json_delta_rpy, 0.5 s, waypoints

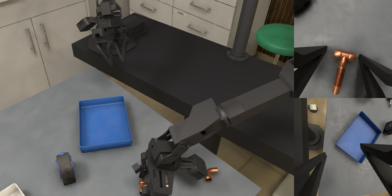R 293 -202 162, 25 39 -89, 92 20 35, 66. L 511 95 16, 24 -29 -93, -75 -66 1, 61. Camera 815 356 663, -58 -48 -66, -64 77 0

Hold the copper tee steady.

{"right": {"position": {"x": -0.1, "y": -0.1, "z": -0.2}}, "left": {"position": {"x": 0.0, "y": -0.7, "z": 0.1}, "rotation": {"roll": 0.2, "pitch": -0.3, "yaw": 0.0}, "grip": 0.42}}
